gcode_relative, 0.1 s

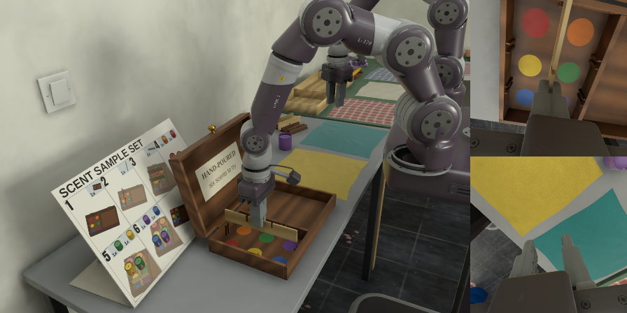R 362 -190 215, 0 0 -100, 87 -50 0, 33. L 378 354 85, 0 0 -100, -2 -100 0, 3. Base. Camera 11 1036 650, 47 -76 -45, -87 -50 -6

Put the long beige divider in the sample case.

T2 G91 G1 X0.0 Y-0.8 Z-4.1 A0.0 B0.0 C0.0 S0.0
